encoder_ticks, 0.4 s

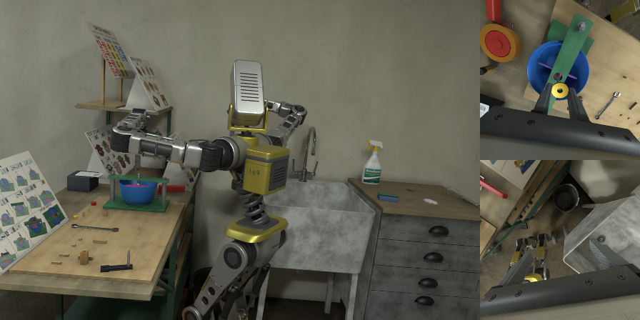R joints 3 115 22 116 -57 99 -147, 308 -348 298, 0 0 -100, 0 -100 0, 110. L joints 98 39 -84 93 -83 101 -78, 468 173 201, 0 0 -100, -73 69 0, 30. Torso joints 414. Base. Camera -757 1244 580, 54 -82 -20, -82 -56 9
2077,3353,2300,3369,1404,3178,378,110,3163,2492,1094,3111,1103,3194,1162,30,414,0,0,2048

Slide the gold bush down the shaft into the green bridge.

2077,3353,2300,3369,1404,3178,378,110,3169,2480,1073,3114,1108,3175,1175,0,414,0,0,2048
